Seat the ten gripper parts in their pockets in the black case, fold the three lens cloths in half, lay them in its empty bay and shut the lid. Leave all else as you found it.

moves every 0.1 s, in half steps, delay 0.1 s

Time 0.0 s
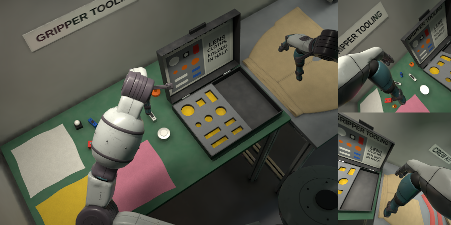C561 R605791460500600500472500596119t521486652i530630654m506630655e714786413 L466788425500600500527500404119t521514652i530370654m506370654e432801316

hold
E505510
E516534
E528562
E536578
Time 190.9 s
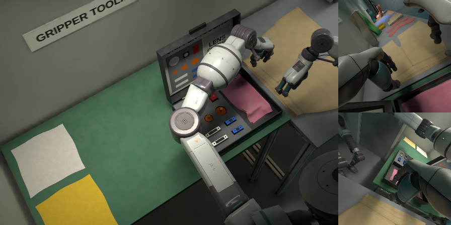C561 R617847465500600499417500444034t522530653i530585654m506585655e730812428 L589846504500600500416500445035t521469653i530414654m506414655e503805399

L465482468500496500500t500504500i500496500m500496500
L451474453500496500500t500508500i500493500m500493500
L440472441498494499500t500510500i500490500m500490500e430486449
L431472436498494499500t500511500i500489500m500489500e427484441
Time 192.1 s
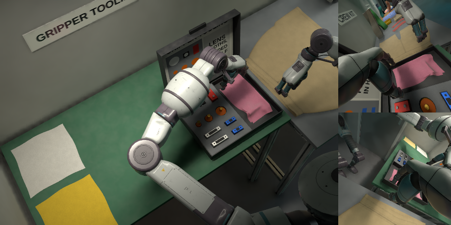C561 R617846465500600500417500444034t522530653i530585654m506585655e730812428 L552837471501600501427501431102t521503654i530381655m505381655e464801362

L428498437497486500500t500509498m500490500
L428500437499486502500i500496500
L428498437499486502500i500496499e458500413
L428498437498488499500i500497499e464500415
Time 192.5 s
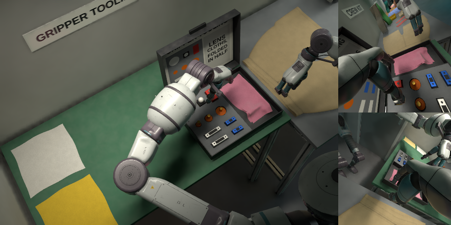C561 R617847465500600499417500444034t522530653i530585654m506585655e730812428 L535837456500600501436501423119t521514652i530372654m505370655e455802344

L428498437498488499500e467504412
L427500438497486500500e470508412
L427500438499486502500e474508410
L429500438499486502500e478506411
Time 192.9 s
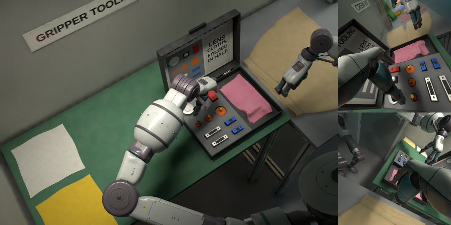C561 R617847465500600499417500444034t522530653i530585654m506585655e730813428 L520837442500600501443501418119t521514652i530371654m505370655e448804325

L428498437498486499500
L429500435498486499500
L428502437497486500500
L429502438499484502500
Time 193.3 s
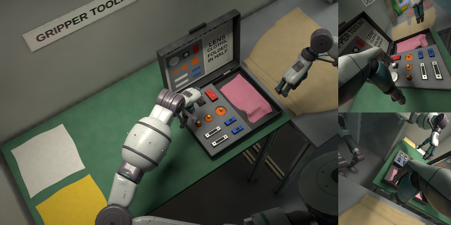C561 R617846465500600500417500444034t522530653i530585654m506585655e730812428 L505837429500600501452501412119t521514652i530371654m505370655e445806306

L429502438500482500500
L429500435500482500500
L428500434497482500500
L428502434497482500500
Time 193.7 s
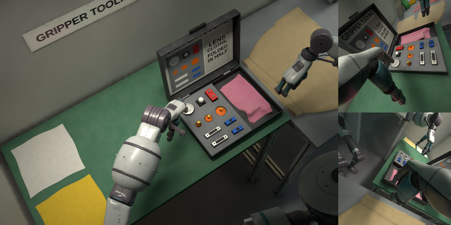C561 R617846465500600500417500444034t522530653i530585654m506585655e730812428 L490837416500600501464501407119t521514652i530371654m505370655e445809286

L428504437500480500500
L429504435500480500500
L429506435499482502500
L429506435499482502500
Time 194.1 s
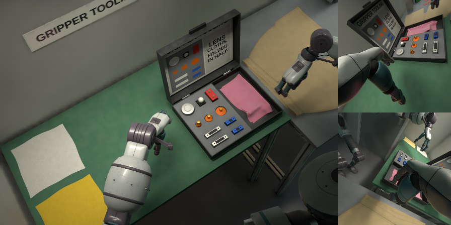C561 R617846465500600500417500444034t522530653i530585654m506585655e730812428 L475838402500600501477501403119t521514652i530371654m505370655e448810268

Re500502500 L429506435498480499500e521516426
L429506435498480499500
L428506437500482500500
L428510437499482502500
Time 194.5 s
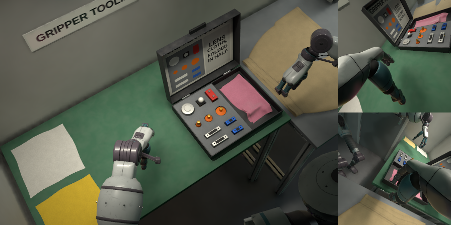C561 R617847465500600499417500444034t522530653i530585654m506585655e730813428 L462839390501600501490501401119t521514652i530371654m505370655e453813252

L429510438499482502500
L429510438499482502500e525514445
L429510438499480502500
L431510439500480500500
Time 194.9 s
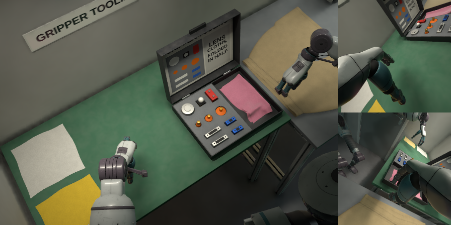C561 R617846465500600500417500444034t522530653i530585654m506585655e730812428 L447841377500600501503501400119t521514652i530371654m505370655e459816240

L431512439500482500500
L430512441499482502500e525510458
L428516439499484502500e524514462
L421524436500486500500e524508465
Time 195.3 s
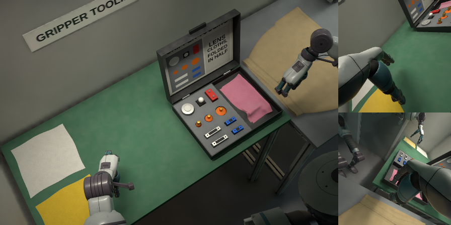C561 R617847465500600500417500444034t522530653i530585654m506585655e730813428 L430844363500600500518500402119t521514652i530371654m505370655e464817231

L415532433500486500500e524504465
L419542437499486502500e520506473
L430548446499486502500e518506476
L453558460499488502500e517506477
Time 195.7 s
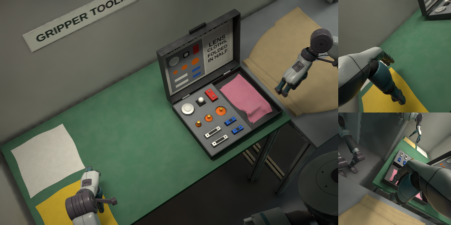C561 R617847464500600499417500444034t522530653i530585654m506585655e730813428 L414852349501600500527500404119t521514652i530371654m505370655e469819225

L473560480500490500500e513502485
Re500504500 L489560491e509500492
L497552497499498502500e505508494
L500524503e503502497
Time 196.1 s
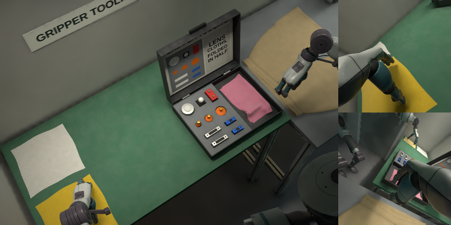C561 R617846465500600500417500444034t522530653i530585654m506585655e730812428 L410863347501600500532500405119t521514652i530371654m505370655e471819223

L501514498e501502498
Le500500500
hold
hold
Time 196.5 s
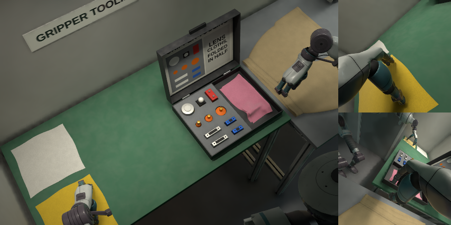C561 R617846465500600500417500444034t522530653i530585654m506585655e730813428 L410865346500600500532500405119t521514652i530371654m505370655e471819222

hold
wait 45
L500502500
L500506500
L501512498
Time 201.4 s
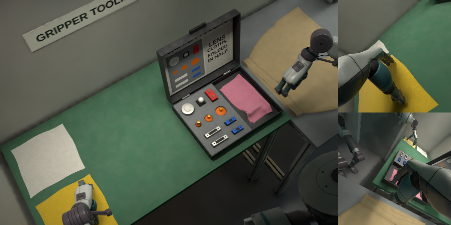C561 R617846465500600500417500444034t522530653i530585654m506585655e730813428 L410866347500600500532500405119t521514652i530371654m505370655e471819222

L500514500
L500512500
L500510500
L500508500
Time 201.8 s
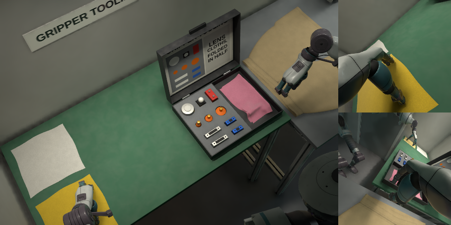C561 R617846464500600500417500444034t522530653i530585654m506585655e730813428 L410867346500600501532501405119t521514652i530371654m505370655e471820222

L500504500m501500500
hold
hold
hold
hold
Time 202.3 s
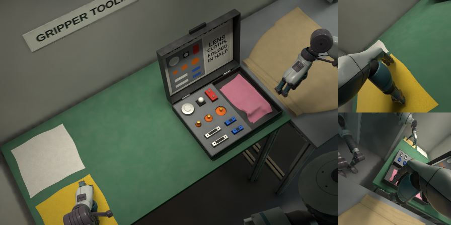C561 R617846465500600500417500444034t522530653i530585654m506585655e730813428 L410867346500600501532501405119t521514652i530371654m506370654e471819222

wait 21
L505506504
L511506509500500500500
L518504513
L526504516
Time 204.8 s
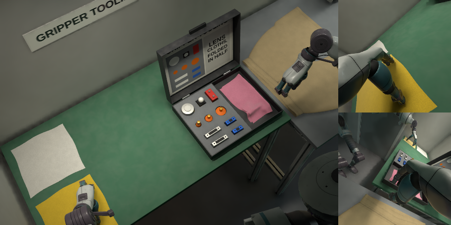C561 R617846464500600500417500444034t522530653i530585654m506585655e730813428 L412867348499600502532502405119t521514652i530371654m505370654e472819221

L529504519
L529504522t501500500
L529504522
L532504521500502497500
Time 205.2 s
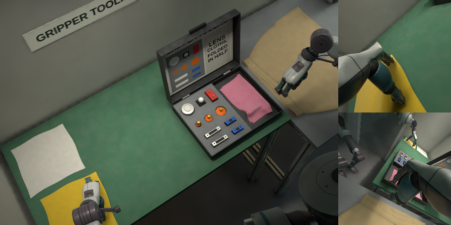C561 R617846465500600500417500444034t522530653i530585654m506585655e730813428 L417867352499600502532502405119t521514652i530371654m505370654e471818222

L530504520m502499501
L530504520
L530504520
L530506520
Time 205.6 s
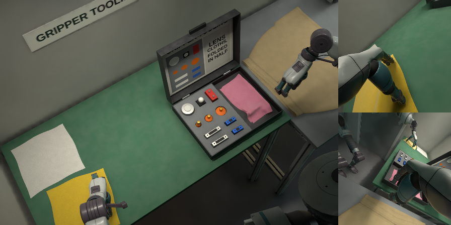C561 R617846464500600500417500444034t522530653i530585654m506585655e730813428 L423867356499600502532502405119t521514652i530371654m506369655e470817223

L530504520m502501500
L530504520t501499500
L532504521
L530504520
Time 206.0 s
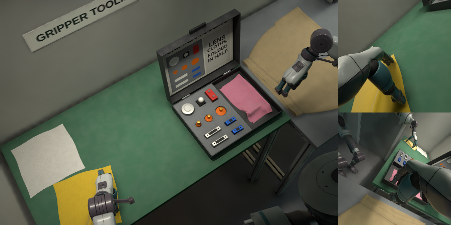C561 R617846465500600500417500444034t522530653i530585654m506585655e730813428 L430867360500600502532502405119t521513652i530371654m506370655e469816224

L530504520
L530504520m501500500
L529504519t500501500
L521504515
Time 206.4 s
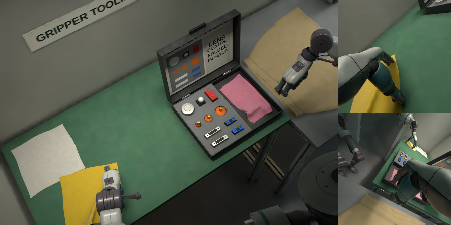C561 R617846465500600500417500444034t522530653i530585654m506585655e730813428 L435867363499600502532502405119t522513652i530371654m506370655e468815226

L514504509
hold
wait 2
Lm501501500
hold
